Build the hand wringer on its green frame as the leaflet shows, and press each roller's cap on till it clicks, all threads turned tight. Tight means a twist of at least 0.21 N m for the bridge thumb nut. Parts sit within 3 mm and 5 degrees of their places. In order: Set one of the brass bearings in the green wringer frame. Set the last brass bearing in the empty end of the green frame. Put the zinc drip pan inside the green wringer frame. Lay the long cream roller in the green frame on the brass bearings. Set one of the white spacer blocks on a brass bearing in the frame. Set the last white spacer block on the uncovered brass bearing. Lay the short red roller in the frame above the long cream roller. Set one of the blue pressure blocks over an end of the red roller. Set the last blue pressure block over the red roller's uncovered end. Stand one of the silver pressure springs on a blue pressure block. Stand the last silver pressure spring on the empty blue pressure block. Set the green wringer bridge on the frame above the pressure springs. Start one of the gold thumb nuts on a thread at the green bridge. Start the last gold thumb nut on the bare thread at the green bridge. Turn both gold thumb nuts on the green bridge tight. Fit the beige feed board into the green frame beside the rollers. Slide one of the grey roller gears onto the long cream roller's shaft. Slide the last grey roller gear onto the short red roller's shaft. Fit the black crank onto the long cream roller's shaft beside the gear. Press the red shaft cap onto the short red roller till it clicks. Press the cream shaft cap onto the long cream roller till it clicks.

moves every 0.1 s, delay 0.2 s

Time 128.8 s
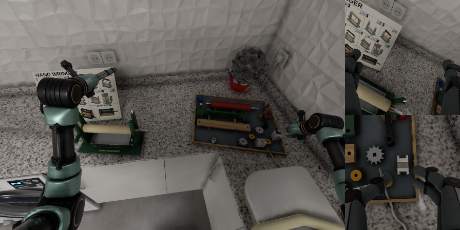C548 R638663367507589545599500484035t500473645i512525646m488525646e612608264 L429593380493549587587460529126t500575645i512426647m488426647e426623275 E500549

R500507503
R501516508499501499500
R501523511
R500523512
R500521509
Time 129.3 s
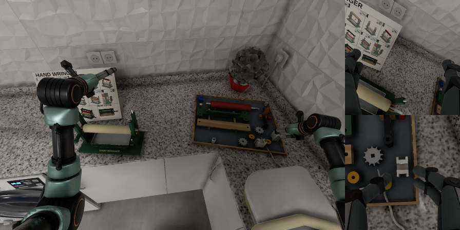C548 R638667370508589544599500484035t500473646i512525646m488525646e608609270 L429593380493549587587460529126t500575645i512426647m488426647e426623276 E500549

R500515507
R500508503
hold
hold
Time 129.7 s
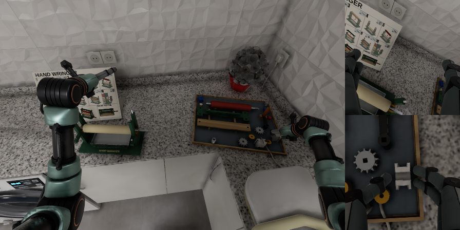C548 R639676374508589544599500484035t500473646i512525646m488525646e604608276 L429593380493549587587460529126t500575645i512426647m488426647e426623275 E500549

hold
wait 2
Rt500509500i500492500m500492500
Rt500503499i500499500m500499500
Rt500510497i500494498m500493498
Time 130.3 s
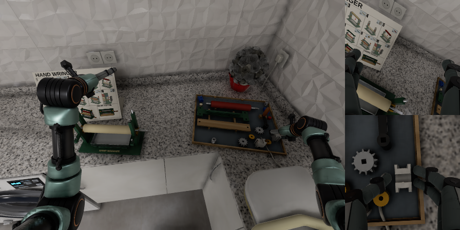C548 R639676374508589544599499484034t500473646i512525646m488525646e604608276 L429593380493549587587460529126t500575645i512426647m488426647e426623275 E500549

Rt500506500i500496500m500495500
Rt500503501m500496501
Rt500501500i500499500m500499500
Rt500509495i500493497m500493497
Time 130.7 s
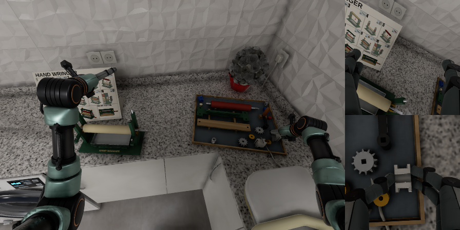C548 R639676374508589544599499484022t500481645i512520646m488520646e604608276 L429593380493549587587460529126t500575645i512426647m488426647e426623275 E500549

Rt500517491i500488495m500487494
R500494499t500519491i500486495m500486494
R500484499t500519492i500485495m500485495
R497472500
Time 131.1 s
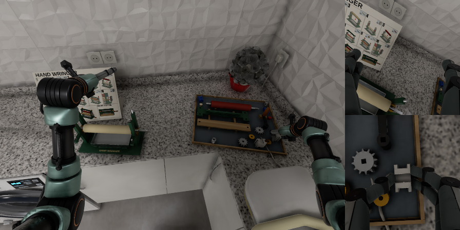C548 R639676374508589544599499484019t500482644i512519646m488519646e604608276 L429593380493549587587460529126t500575645i512426647m488426647e426623275 E500549

R491463502
R477462507499501500500t500518493
R458470514498503500500
R444475519497504500500
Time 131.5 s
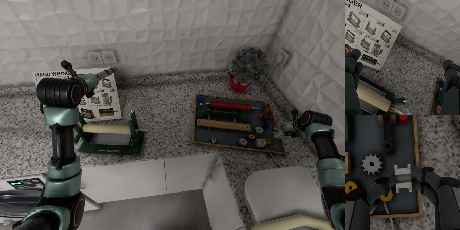C548 R635663376508590544599499483019t500483644i512519646m488519646e605608274 L429593380493549587587460529126t500575645i512426647m488426647e426623275 E500549

R438474522498505500500
R439470520499507499500
R444467515500509499500
R447461512500510499500
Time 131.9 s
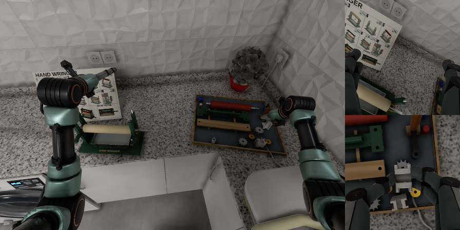C548 R615654383511591541597499477019t500483644i512519646m488519646e592612282 L429593380493549587587460529126t500575645i512426647m488426647e426623275 E500549

R451459508501511499500
R452454506503513499500
R453451502504515500500
R456449498504516501500
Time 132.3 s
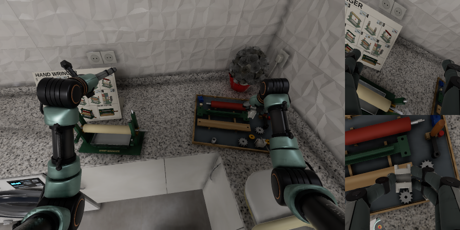C548 R591636388520590540592497460019t500483644i512519646m488519646e575612290 L429593380493549587587460529126t500575645i512426647m488426647e426623275 E500549

R460450494504517501500
R467456493504515501500
R477468494503511501500
R488481496501506501500
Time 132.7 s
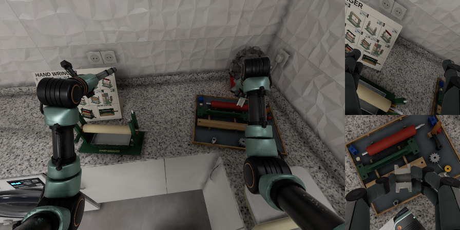C548 R575616387528587540580502440019t500483644i512519646m488519646e559608297 L429593380493549587587460529126t500575645i512426647m488426647e426623275 E500549

R496492498
hold
hold
hold
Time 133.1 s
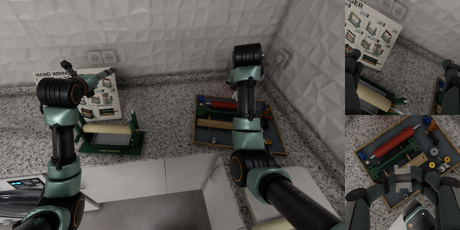C548 R571611386529587539576503436019t500483644i512519646m488519646e555606298 L429593380493549587587460529126t500575645i512426647m488426647e426623275 E500549

hold
hold
R501499498
hold
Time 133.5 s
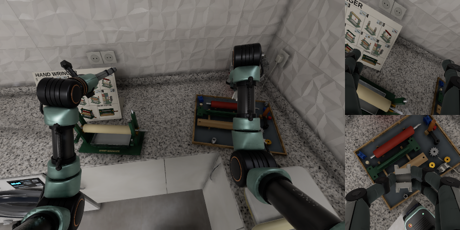C548 R571611386529587539577503436019t500483644i512519646m488519646e555606298 L429593380493549587587460529126t500575645i512426647m488426647e426623275 E500549

hold
hold
B499500503
B497502512
